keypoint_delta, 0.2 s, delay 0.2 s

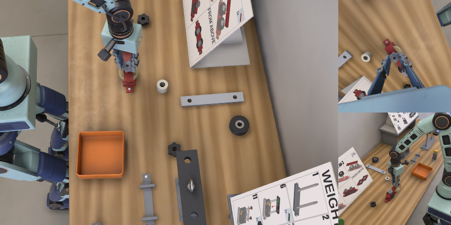R -114 1111 629, 0 100 0, -96 0 28, 29. Base. Camera 1183, 1 92 39, 100 -1 0

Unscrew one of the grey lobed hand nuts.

R500499500488500529511500471 B500500500
